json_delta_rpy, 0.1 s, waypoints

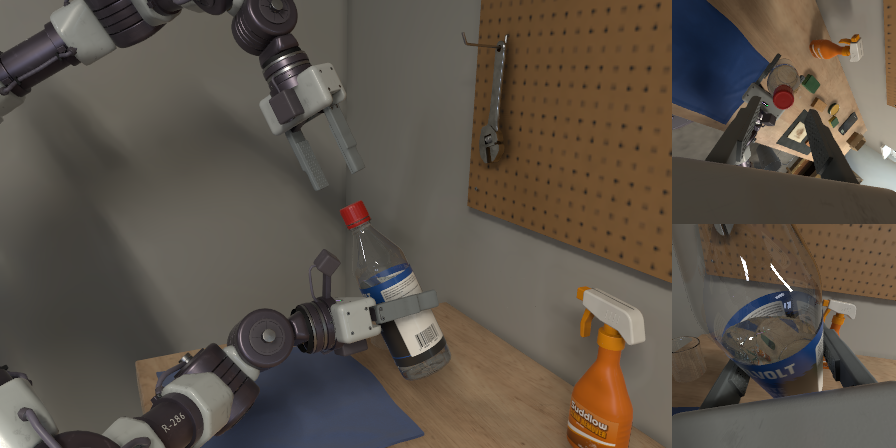R 694 -206 200, 100 6 5, 4 -93 37, 71. L 606 -142 366, 33 -34 -88, 43 -78 46, 58. Camera 304 -829 517, 38 88 -28, 92 -40 0

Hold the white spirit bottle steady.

{"right": {"position": {"x": -0.8, "y": 1.2, "z": 1.3}, "rotation": {"roll": 0.5, "pitch": 0.4, "yaw": -0.2}, "grip": 0.64}, "left": {"position": {"x": 0.3, "y": 0.9, "z": 0.5}, "rotation": {"roll": -0.3, "pitch": -0.2, "yaw": 0.0}}}
